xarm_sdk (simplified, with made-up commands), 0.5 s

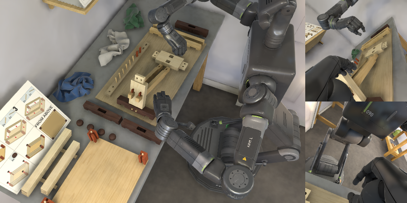R 386 -86 223, -5 -1 -100, -93 36 4, 8, tips 15 30 124, 15 63 125, 7 43 74, -10 41 66, -22 39 59. L 390 234 192, 24 -38 -89, -17 89 -42, 92, tips 15 7 124, 21 -100 125, 5 -100 125, -12 -101 122, -27 -99 105. Base. Camera 245 868 1223, 16 -53 -83, -97 -25 -3
right.set_servo_cartesian([386.1, -85.5, 222.6, 177.5, -1.3, -111.2])
right.set_gripper_position(71)
right.move_thumb(14.9, 30.2, 124.3)
right.move_index(15.5, 63.2, 125.1)
right.move_middle(6.7, 43.2, 73.9)
right.move_ring(-10.0, 40.5, 66.0)
right.move_little(-21.7, 38.8, 59.2)
left.set_servo_cartesian([390.3, 233.7, 191.8, -154.7, 8.4, -165.1])
left.set_gripper_position(814)
left.move_thumb(15.0, 6.8, 124.3)
left.move_index(21.0, -100.1, 125.4)
left.move_middle(4.5, -100.0, 125.3)
left.move_ring(-12.0, -101.0, 121.6)
left.move_little(-27.4, -99.1, 105.1)
base.move(0.0, 0.0, 0.0)

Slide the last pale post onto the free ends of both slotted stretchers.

right.set_servo_cartesian([386.1, -85.9, 222.6, 177.5, -1.4, -111.2])
right.set_gripper_position(483)
right.move_thumb(14.8, 0.5, 125.5)
right.move_index(17.4, 94.7, 126.8)
right.move_middle(3.4, 68.1, 116.9)
right.move_ring(-11.0, 45.5, 100.1)
right.move_little(-20.7, 38.8, 82.2)
left.set_servo_cartesian([390.2, 233.3, 191.9, -154.6, 8.4, -165.0])
left.set_gripper_position(815)
left.move_thumb(15.4, 7.0, 124.4)
left.move_middle(4.6, -100.1, 125.3)
left.move_ring(-12.0, -101.2, 121.5)
left.move_little(-27.7, -101.1, 104.1)
base.move(0.0, 0.1, 0.0)
